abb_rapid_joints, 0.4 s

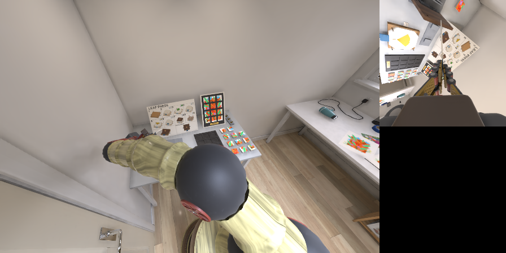R joints -57 -2 46 82 -64 58 -33, 536 385 345, 75 -25 -61, 59 68 44, 1. Torso joints 256. Base. Camera 54 191 928, 68 -4 -73, -6 -100 0
MoveAbsJ [-56.7,-2.1,45.9,81.7,-63.7,58.4,-32.9], vmax, fine, tool0;
g_MoveTo 1.2;
Set_torso [256.4];
Set_base [0.0,0.0,0.0];

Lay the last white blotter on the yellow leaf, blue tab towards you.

MoveAbsJ [-57.8,-5.1,63.7,84.0,-81.7,68.7,21.2], vmax, fine, tool0;
g_MoveTo 0.0;
Set_base [-0.2,-0.2,0.0];
